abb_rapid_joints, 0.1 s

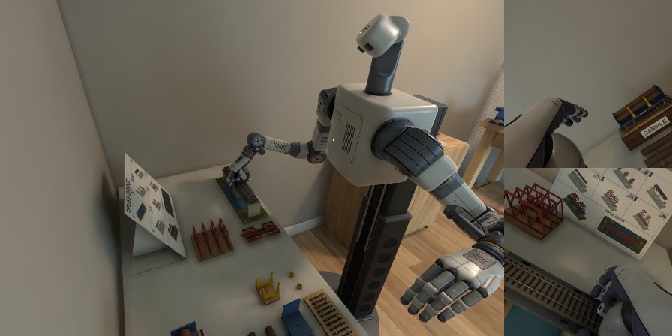R joints -9 26 11 116 46 -74 -8, 435 -299 74, -6 19 -98, 97 25 -1, 28, tips 16 17 107, 16 77 108, 6 43 73, -10 40 65, -21 38 57. L joints -49 5 89 142 94 -56 -25, 209 499 328, 56 14 -82, -79 -21 -58, 96, tips 15 12 123, 21 -106 124, 4 -106 125, -13 -107 122, -28 -104 102. Torso joints 781. Base. Camera 568 729 778, -16 -85 -51, -98 18 1
T_ROB_R: MoveAbsJ [-9.4,26.1,11.1,115.9,45.6,-74.4,-8.0], vmax, fine, tool0;
T_ROB_R: g_MoveTo 28.3;
T_ROB_R: Set_thumb [16.0,17.1,106.5];
T_ROB_R: Set_index [16.4,77.5,107.8];
T_ROB_R: Set_middle [6.2,43.4,73.4];
T_ROB_R: Set_ring [-10.3,40.1,64.8];
T_ROB_R: Set_little [-21.2,38.0,57.4];
T_ROB_L: MoveAbsJ [-49.1,5.1,89.0,142.3,93.8,-56.3,-25.5], vmax, fine, tool0;
T_ROB_L: g_MoveTo 96.0;
T_ROB_L: Set_thumb [15.0,12.0,123.1];
T_ROB_L: Set_index [21.1,-105.7,124.2];
T_ROB_L: Set_middle [4.0,-106.2,125.3];
T_ROB_L: Set_ring [-12.6,-106.9,121.5];
T_ROB_L: Set_little [-28.1,-104.4,102.2];
Set_torso [780.9];
Set_base [0.0,0.0,0.0];

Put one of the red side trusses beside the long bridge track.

T_ROB_R: MoveAbsJ [-8.8,27.0,11.7,117.3,46.3,-76.1,-6.7], vmax, fine, tool0;
T_ROB_R: g_MoveTo 28.4;
T_ROB_R: Set_thumb [15.6,16.0,106.7];
T_ROB_R: Set_index [16.4,76.7,107.8];
T_ROB_R: Set_middle [6.2,43.4,74.4];
T_ROB_R: Set_ring [-10.4,40.2,65.2];
T_ROB_R: Set_little [-20.7,37.7,57.5];
Set_base [0.1,-0.2,0.0];
